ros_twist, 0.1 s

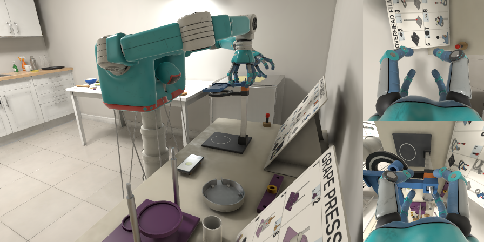R 444 -25 268, -2 -7 -100, 63 -77 4, 56, tips 0 -35 123, 35 0 123, 0 35 123, -35 0 123. L 514 266 272, 65 -48 -59, -76 -49 -43, 56, tips 0 34 123, 35 0 123, 0 -35 123, -35 0 123. Base. Camera 579 -917 441, -39 86 -34, 92 39 -6

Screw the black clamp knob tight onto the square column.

right_twist: {linear: {x: -0.003, y: -0.009, z: 0.070}, angular: {x: 0.00, y: 0.00, z: 0.00}}
right_gripper: {position: 0.056}
right_thumb: {thumb_x: 0.000, thumb_y: 0.000, thumb_z: 0.000}
right_index: {index_x: 0.000, index_y: 0.000, index_z: 0.000}
right_middle: {middle_x: 0.000, middle_y: 0.000, middle_z: 0.000}
right_ring: {ring_x: 0.000, ring_y: 0.000, ring_z: 0.000}
left_twist: {linear: {x: 0.000, y: 0.000, z: 0.000}, angular: {x: 0.00, y: 0.00, z: 0.00}}
left_gripper: {position: 0.056}
left_thumb: {thumb_x: 0.000, thumb_y: 0.000, thumb_z: 0.000}
left_index: {index_x: 0.000, index_y: 0.000, index_z: 0.000}
left_middle: {middle_x: 0.000, middle_y: 0.000, middle_z: 0.000}
left_ring: {ring_x: 0.000, ring_y: 0.000, ring_z: 0.000}
cmd_vel: {linear: {x: 0.000, y: 0.000}, angular: {z: 0.00}}
